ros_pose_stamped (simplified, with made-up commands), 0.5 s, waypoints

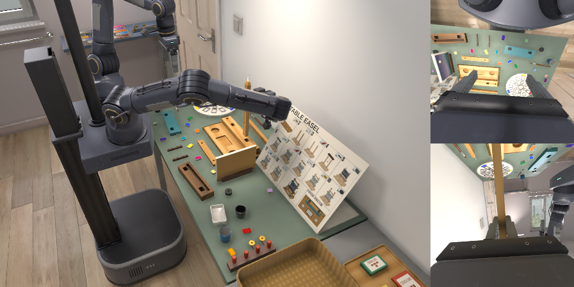R 541 -279 271, -1 97 -25, -100 -1 0, 15. L 305 -52 369, 0 0 -100, 0 100 0, 110. Base. Camera -22 -1257 911, 31 73 -62, 91 -41 -4
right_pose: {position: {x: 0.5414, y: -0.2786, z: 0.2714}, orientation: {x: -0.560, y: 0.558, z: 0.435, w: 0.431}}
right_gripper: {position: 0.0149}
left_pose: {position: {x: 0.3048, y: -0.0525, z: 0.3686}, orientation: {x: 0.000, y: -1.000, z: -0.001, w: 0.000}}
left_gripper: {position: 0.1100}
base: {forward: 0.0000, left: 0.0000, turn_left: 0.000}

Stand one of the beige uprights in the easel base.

right_pose: {position: {x: 0.5421, y: -0.2791, z: 0.2605}, orientation: {x: -0.562, y: 0.560, z: 0.431, w: 0.430}}
right_gripper: {position: 0.0005}
left_pose: {position: {x: 0.3050, y: -0.0526, z: 0.3687}, orientation: {x: 0.000, y: -1.000, z: 0.000, w: 0.000}}
